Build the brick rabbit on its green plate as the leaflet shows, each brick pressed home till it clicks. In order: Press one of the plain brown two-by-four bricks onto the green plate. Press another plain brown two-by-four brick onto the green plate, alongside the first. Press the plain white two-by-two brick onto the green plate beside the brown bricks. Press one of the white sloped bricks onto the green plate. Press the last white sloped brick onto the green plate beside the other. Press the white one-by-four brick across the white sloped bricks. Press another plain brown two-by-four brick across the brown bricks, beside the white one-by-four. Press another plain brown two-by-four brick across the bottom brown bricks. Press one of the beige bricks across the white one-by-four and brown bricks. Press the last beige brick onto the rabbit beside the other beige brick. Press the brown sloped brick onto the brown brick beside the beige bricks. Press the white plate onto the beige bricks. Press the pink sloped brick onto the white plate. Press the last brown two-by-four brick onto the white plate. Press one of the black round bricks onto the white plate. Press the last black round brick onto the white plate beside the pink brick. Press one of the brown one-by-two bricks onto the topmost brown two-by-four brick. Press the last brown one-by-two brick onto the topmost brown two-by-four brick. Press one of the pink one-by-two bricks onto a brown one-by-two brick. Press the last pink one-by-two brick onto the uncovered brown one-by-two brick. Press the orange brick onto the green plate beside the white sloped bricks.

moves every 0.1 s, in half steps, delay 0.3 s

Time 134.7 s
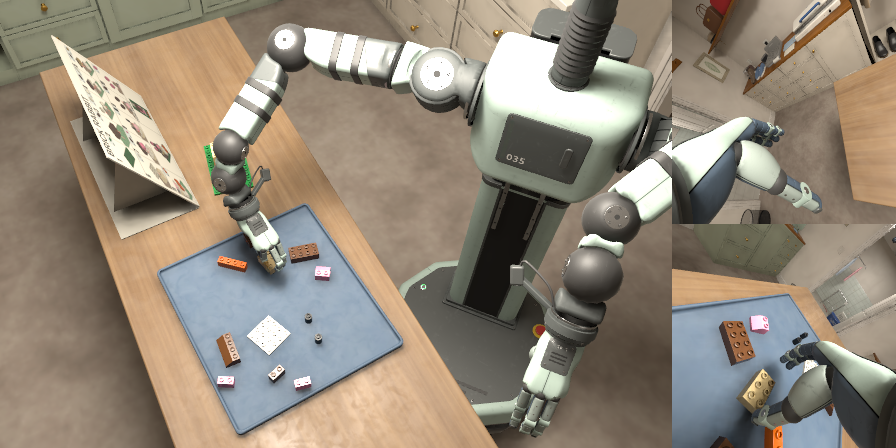C555 R463806445501600500563499422068t512499604i520579605m505579605r492534556e477717508 L564724336500600501541499591081t513510603i518411604m503411605r489410602e629652401

hold
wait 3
R502504504t500504500i500495500m500496500
R500512506500500502500t500506500i500494500m500495500
R498522506i500494500m500495500
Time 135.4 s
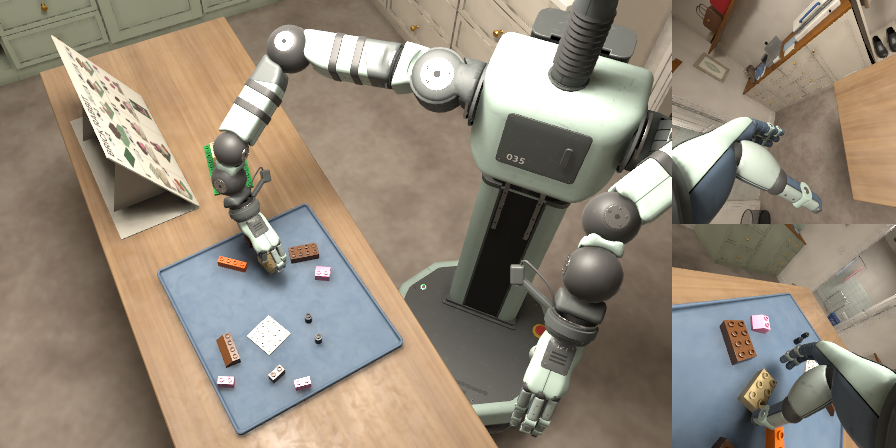C555 R463807445500600500563500422068t512499604i520579605m505579605r492534556e477718507 L564724336500600501541499591081t513510603i518411604m503411605r489410602e629652401

R498528506t500505500i500494500m500495500
R500526504t500505500i500494500m500495500
R502516502t500505500i500495500m500495500
R502506500t500505500i500499500m500495500
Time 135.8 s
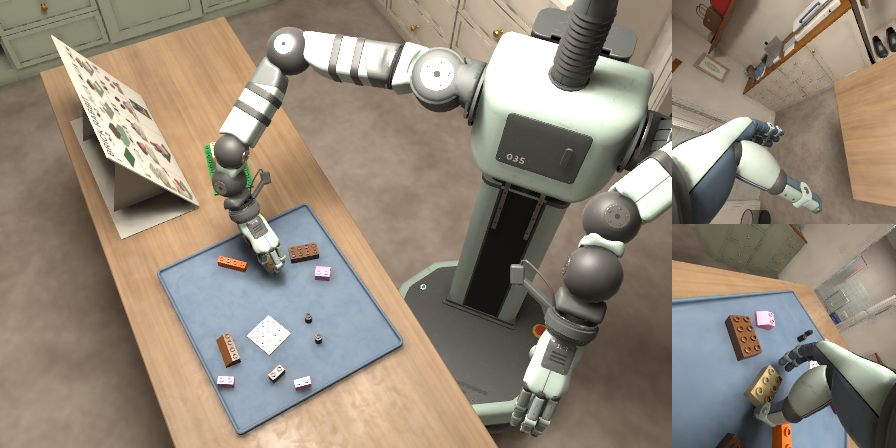C555 R462810446500600500563500422057t512504604i520573605m505575605r492534556e477718506 L564724336500600501541499591081t513510603i518411604m503411605r489410602e629652401

Rt500505500i500501500m500495500
Rt500505500m500495500
R504498502t500501500i500499500m500499500
Rt501512499i500493500m500495499r500500499
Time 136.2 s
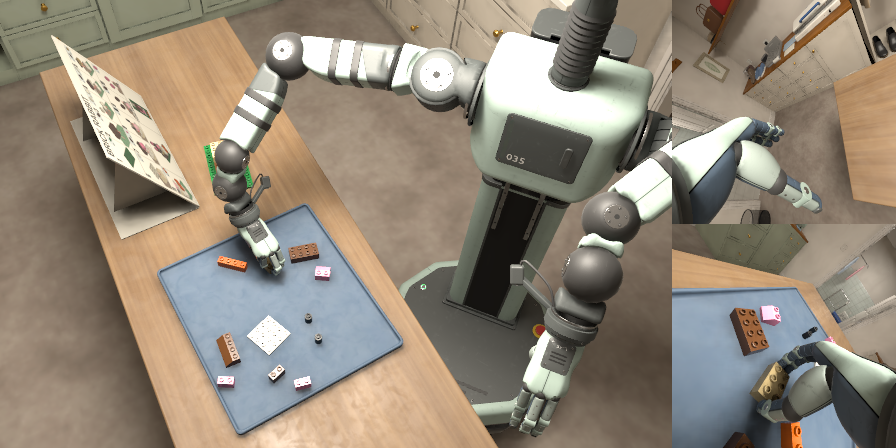C555 R462814446500600500563500422047t512509604i520568605m505569605r492534556e476720505 L564724336501600501541499591081t513510603i518411604m503411605r489410602e629652401

Rt502524496i499487499m500489497r500500497
R502496502t503532492i499484498m500485496
R502484500
R502470504t502532491i499483497m499483496r500500498
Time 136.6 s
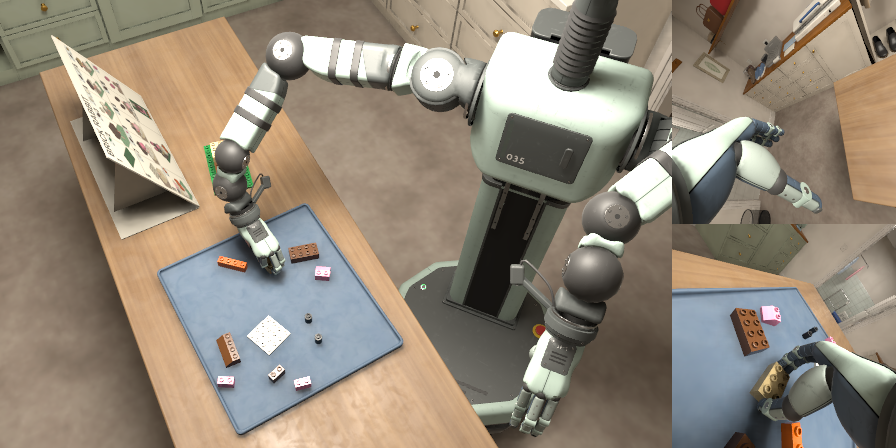C555 R462814446500600500563500422044t513511604i520567605m505568605r492534555e476720505 L564724336500600501541499591081t513510603i518411604m503411605r489410602e629652401

R502456528500504500500r500500498
R499452560500510500500r500500498
R497458594500514500500
R495466616500518500500m500483495r500500498e537442564
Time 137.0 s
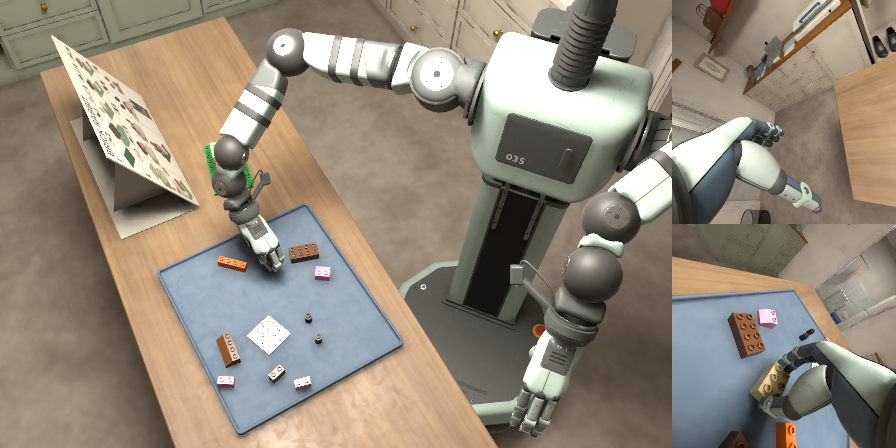C555 R462810446500600500563500422041t513512605i520567605m505567605r492534552e477719506 L564724336501600501541499591081t513510603i518411604m503411605r489410602e629652401

R491474626500518500500e539446558
R485478626500518500500e534456544
R473482622500518500500t503532491r500501498
R463482622500520500500
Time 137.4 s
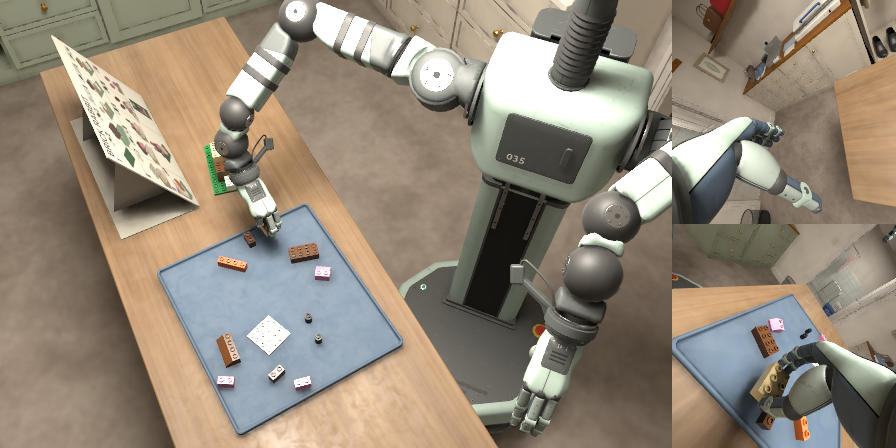C555 R460802467500600500554501416041t512512605i520566605m505567605r492534550e483709519 L564724337500600501541499591081t513510603i518411604m503411605r489410602e629652401

R453482619500520500500
R447480615500518500500
R443484605500516500500r500501499
R445490595500516500500
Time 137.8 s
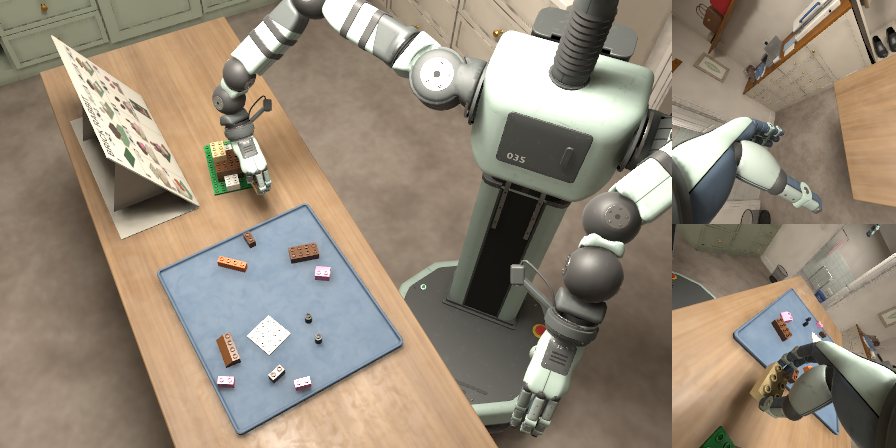C555 R453798492500600500542500409041t512512605i521566605m506567605r492535548e489701527 L564724336500600501541499591081t513510603i518411604m503411605r489410602e629652400

R453502581500514500500
R465512562500510502500
R480520536502506502500
R492520516
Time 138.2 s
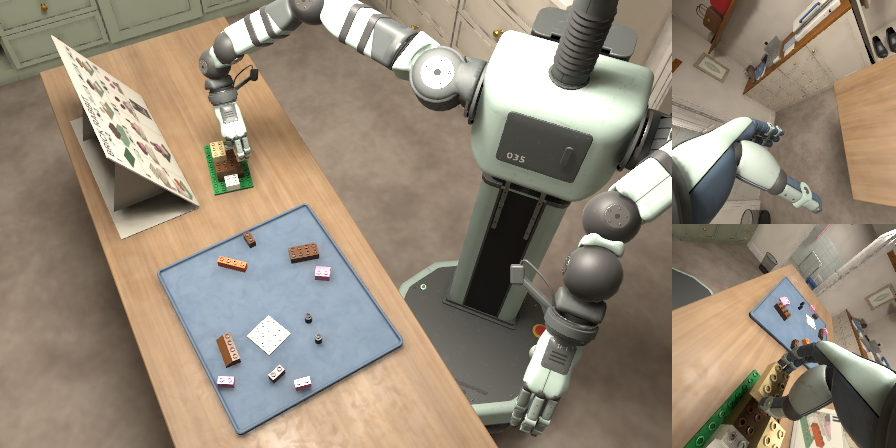C555 R441796514501600500531500405041t512512605i521566605m506567605r492536547e489705527 L564724337500600501541499591081t513510603i518411604m503411605r489410602e628652400

R500512504
hold
R504498500
hold
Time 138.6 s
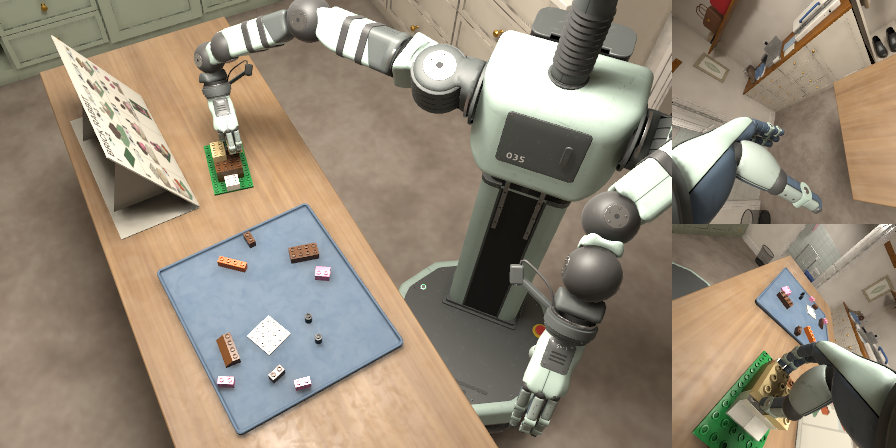C555 R436800520500600500527500404041t512512605i521566605m506567605r492536547e486714525 L564724336500600501541499591081t513510603i518411604m503411605r489410602e629652400

R504498500t504532491i498483497
hold
hold
hold
hold
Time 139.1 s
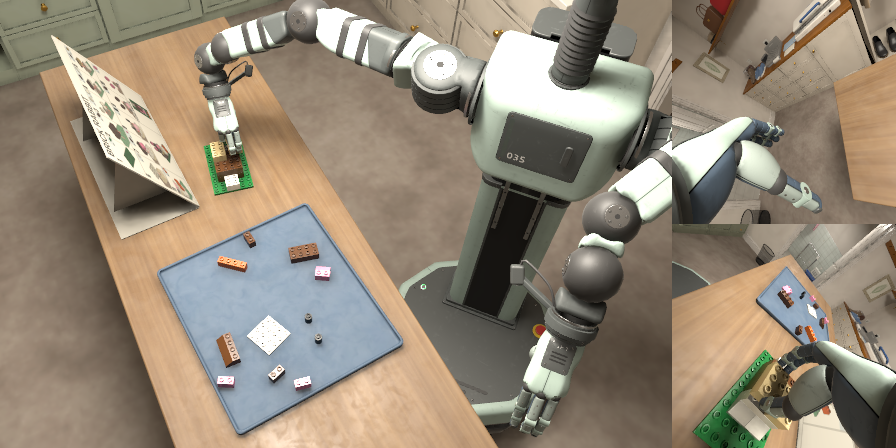C555 R436800520500600501527501404041t513512605i520566605m506567605r492536547e486714525 L564724336500600501541499591081t513510603i518411604m503411605r489410602e629652400

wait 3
R504500498
R502504498
R498506498500500498500
R494506498
R494506498
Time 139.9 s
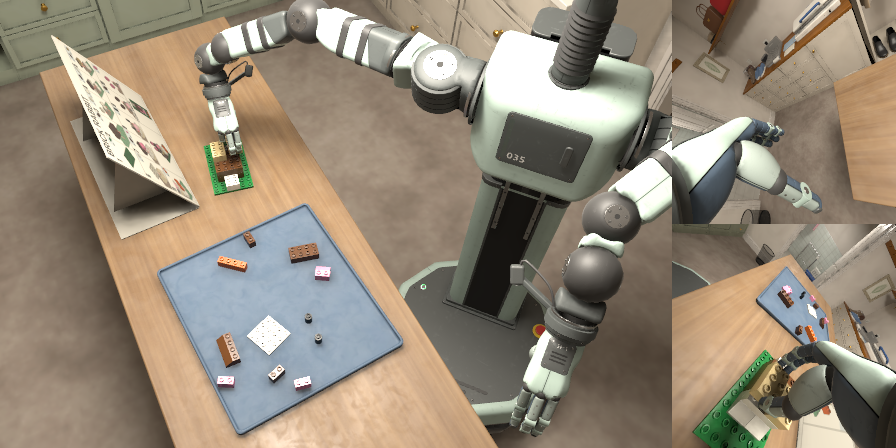C555 R437800520500600501527501404041t513512605i520566606m505566605r492536547e486714525 L564724336500600501541499591081t513510603i518411604m503411605r489410602e629652400

R498504498
R500502500
R502504500
R502508500
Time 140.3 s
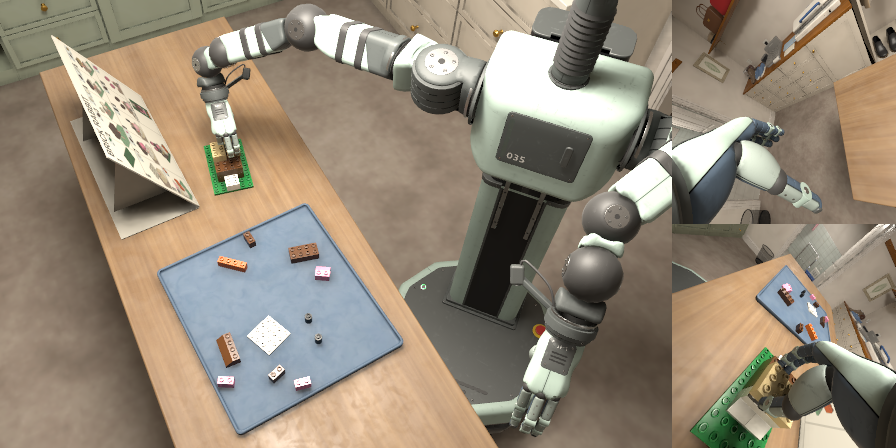C555 R435802519501600501527500404041t513512605i520566606m505566605r492536547e485718523 L564724336500600501541499591081t513510603i518411604m503411605r489410602e629652400

R502512500
R502516500
R502520500
R500520500
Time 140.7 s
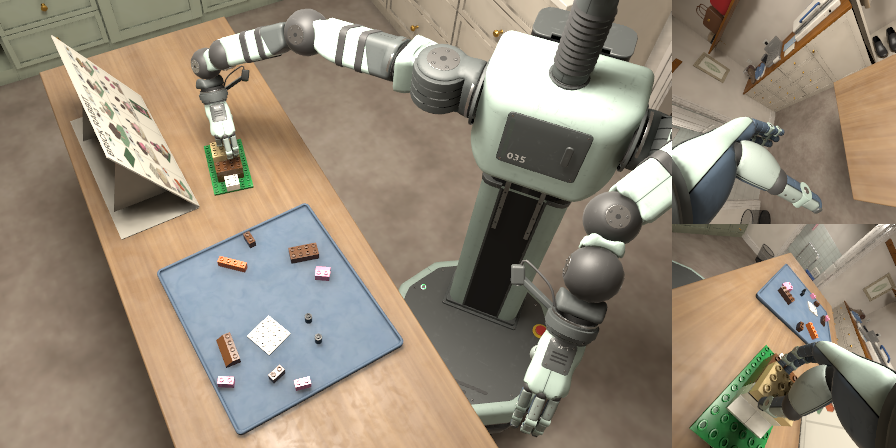C555 R434803519500600501527501404041t513512605i520566606m505566605r492536547e484720522 L565724336500600501541499591081t513510603i518411604m503411605r489410602e629652400

R500520500
hold
hold
hold
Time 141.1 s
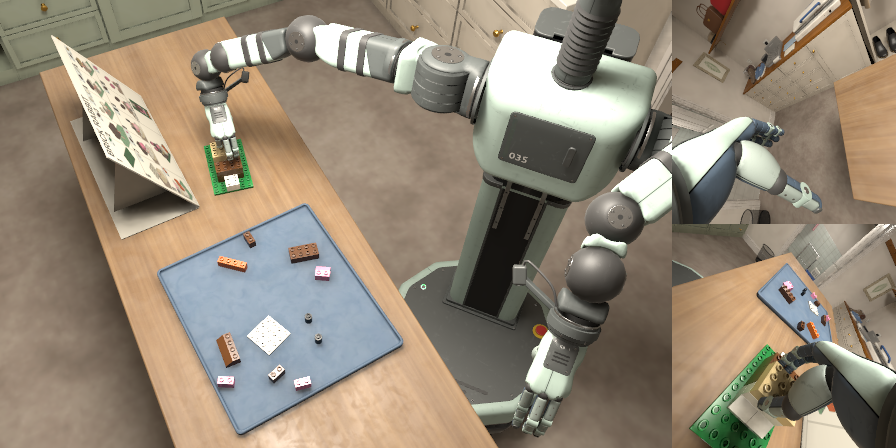C555 R434804519500600501527501404041t514512605i520566605m506566605r492536547e484723520 L565724336500600501541499591081t513510603i518411604m503411605r489410602e628652400

R504508502500502498500t500517497i499492499m499492499
R506498500t499500500i499500500m500500501
R506496500t500499500i500501500m500501500
R504498500500500502500
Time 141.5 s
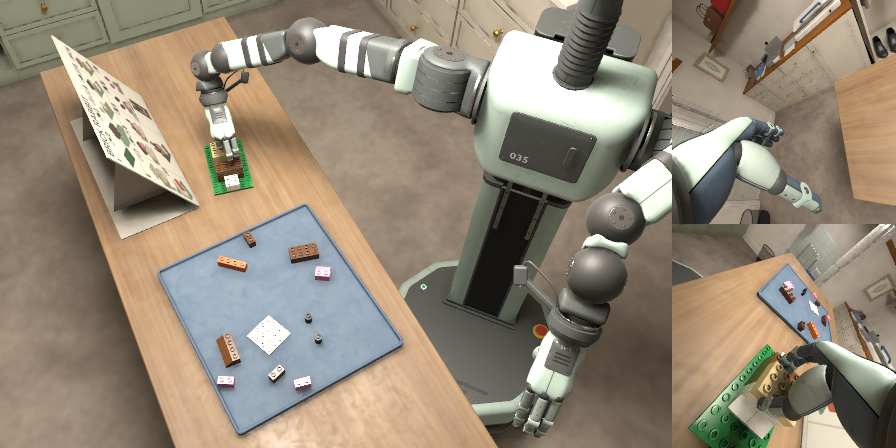C555 R434804519500600501528501404041t514511605i521565605m506565604r492536547e484724520 L565724336500600501541499591081t513510603i518411604m503411605r489410602e628652400

Rt501500500i500501500m500501500
R508492500i500501500m500501500
R506478500t500496500i500505500m500505500
R504466498t499493500i500508500m500508500r500499504
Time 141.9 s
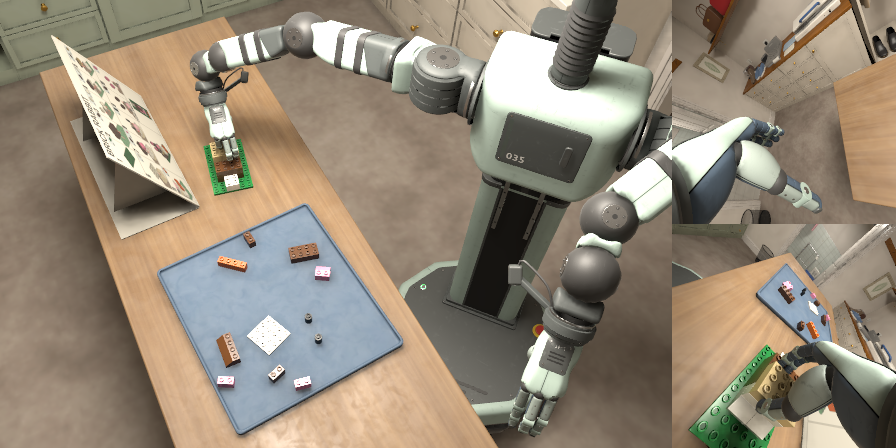C555 R434804519501600501527501404046t514508605i520567605m506567605r492536547e484721521 L564724337501600501541499591081t513510603i518411604m503411605r489410602e628652400

R504460482t499491499i500510500m500511500
R506460464t499491500i500511500m500511501r500500505
R505462450500498500500t499491500i500511500m500512500r500499505
R505470422500496502500t499491499i500510499m499510500r500499504
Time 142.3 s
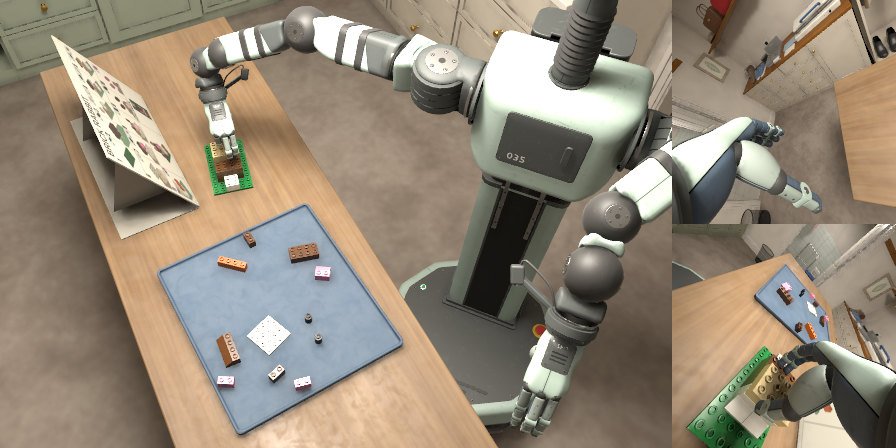C555 R434801519501600501527501404053t514505605i520571605m506571605r492536547e485717522 L564724336500600501541499591081t513510603i518411604m503411605r489410602e629652400

R509482388500496502500i499505499r500499503
R511494368500496500500m500502500e490488484
R511500366498496500500t500499500
R509504366498494500500
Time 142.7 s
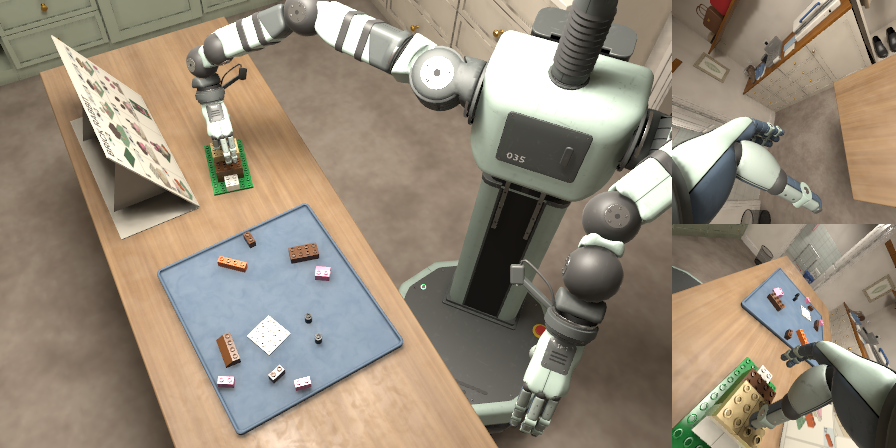C555 R435795509501600501528501404078t513494604i521585605m506585605r492534554e485707523 L564724337500600501541499591081t513510603i518411604m503411605r489410602e629652400

R511508368
R513510366500496500500
R513510366498496502500
R511510368498496502500
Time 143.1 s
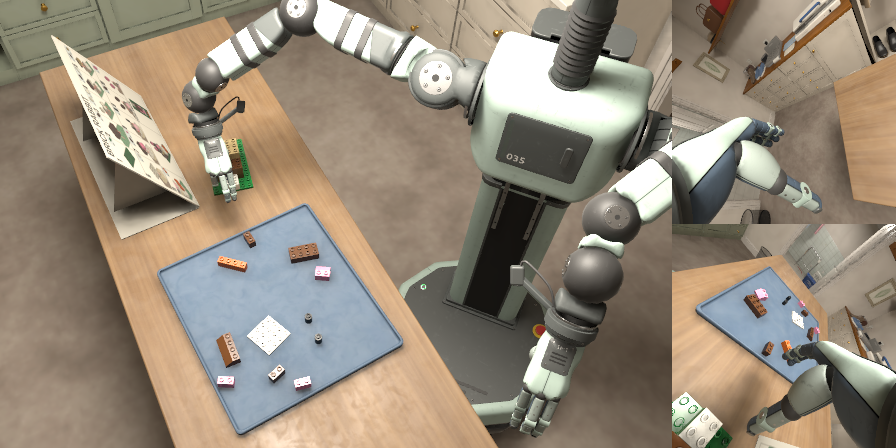C555 R437794481501600501531501405080t512491604i520587605m506587605r492534555e483706518 L564724336501600501541499591081t513510603i518411604m503411605r489410602e629652400

R511510368500496502500
R511510368500496500500
R511510368498496500500
R511510368498496500500
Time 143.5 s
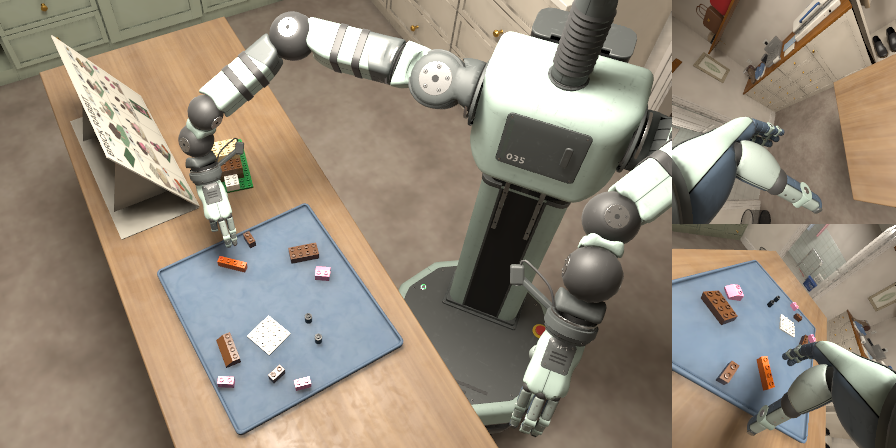C555 R440797453500600501534500406080t512491604i520587605m506587605r492534555e478714509 L564724336500600501541499591081t513510603i518411604m503411605r489410602e629652401

R513510368500496502500
R513514372500496502500
R513520378500496500500
R511522396e529504362
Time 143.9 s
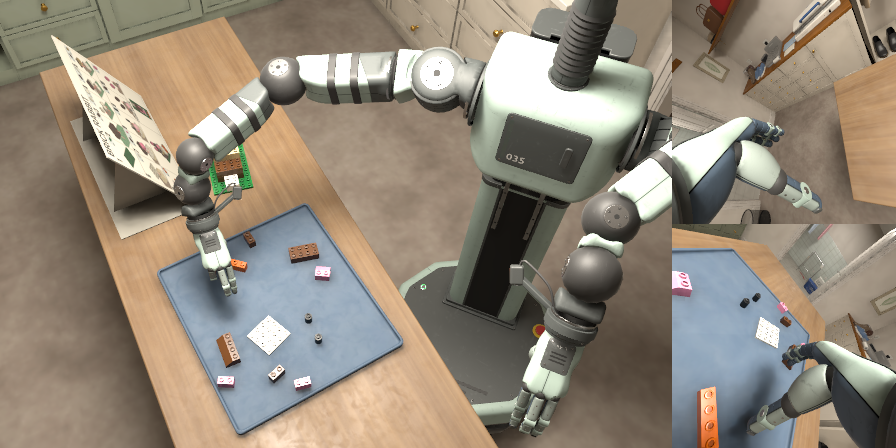C555 R442799425501600500536500407080t512491604i520587605m506587605r492534555e474726489 L564724336501600501541499591081t513510603i518411604m503411605r489410602e629652401

R509520416498498502500e535504388
R505522452e533514422
R506522478e527520448
R504516496e516516474
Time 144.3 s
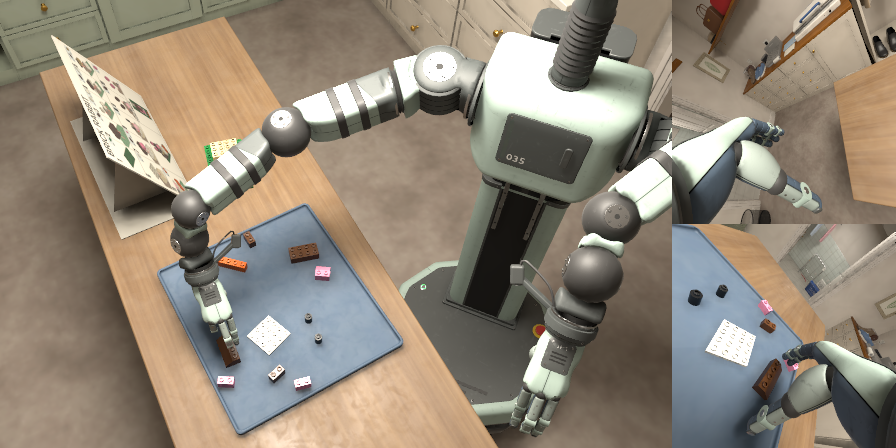C555 R444803399501600501539500408080t512491604i520587605m506587605r492534555e477729461 L564724336500600501541499591081t513510603i518411604m503411605r489410602e629652401

Re508508488
hold
hold
hold
